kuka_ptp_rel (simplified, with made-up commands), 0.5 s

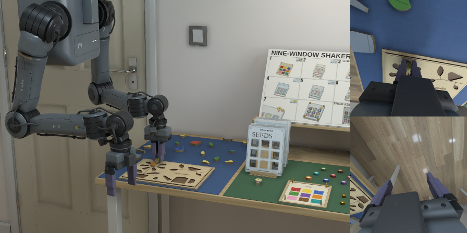R joints -22 -4 8 122 -3 -100 13, 300 -280 65, 0 0 -100, -34 -94 0, 94. L joints -8 12 -38 109 38 -97 85, 313 111 28, 0 0 -100, 99 -13 0, 15. Torso joints 547. Base. Camera 835 -1777 720, -23 94 -26, 97 23 0

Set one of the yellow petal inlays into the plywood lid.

L: PTP_REL {A1 -0.45, A2 -0.66, A3 0.54, A4 -0.95, A5 -0.03, A6 1.07, A7 -0.66}
L: GRIP(30.2)
